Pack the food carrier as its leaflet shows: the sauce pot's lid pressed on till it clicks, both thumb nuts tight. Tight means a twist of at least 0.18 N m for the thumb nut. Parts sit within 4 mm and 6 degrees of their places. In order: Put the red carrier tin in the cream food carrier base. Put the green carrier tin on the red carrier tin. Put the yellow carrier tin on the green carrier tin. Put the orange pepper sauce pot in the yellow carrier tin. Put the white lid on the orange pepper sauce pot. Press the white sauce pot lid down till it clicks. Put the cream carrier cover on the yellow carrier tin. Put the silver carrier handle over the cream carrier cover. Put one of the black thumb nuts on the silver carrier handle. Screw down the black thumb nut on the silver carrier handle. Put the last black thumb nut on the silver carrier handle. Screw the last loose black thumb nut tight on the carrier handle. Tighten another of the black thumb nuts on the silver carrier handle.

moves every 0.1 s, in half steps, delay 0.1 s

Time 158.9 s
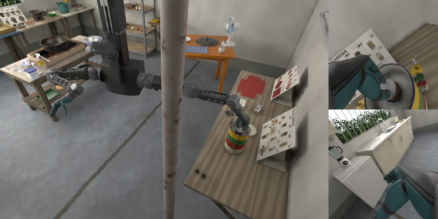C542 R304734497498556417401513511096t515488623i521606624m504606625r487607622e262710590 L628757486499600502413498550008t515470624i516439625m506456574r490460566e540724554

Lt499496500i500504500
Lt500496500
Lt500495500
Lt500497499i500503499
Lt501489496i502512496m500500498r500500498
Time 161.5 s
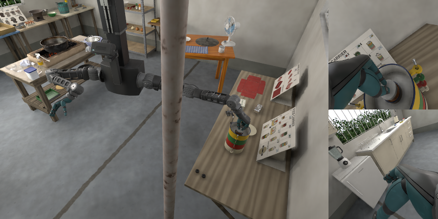C542 R304734497498556417401513511096t515488623i521606624m504606625r487607622e262710590 L629754486499600502413498550001t516466625i516443626m506456574r490460566e539721553

L500440500
L498446501
L498464501t500499500
L500484500
hold
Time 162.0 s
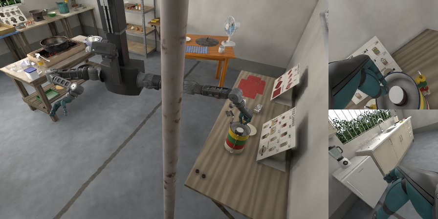C542 R304734497498556417401513511096t515488623i521606624m504606625r487607622e262710590 L629742486500600502413498550000t515463625i516444625m506456574r490460566e539713551

hold
hold
hold
B501505500
B505517500
B509533500
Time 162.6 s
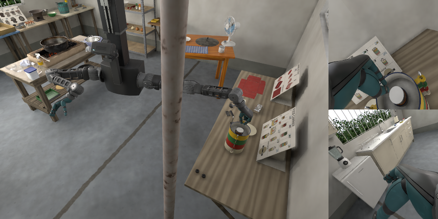C542 R306734496497556417401512511096t515488623i521606624m504606625r487607622e264710588 L630743485499600503413498550000t515463625i516444625m506456574r490460566e542713550

B511545500
B512550500
B512546501
B509534500
B505517500
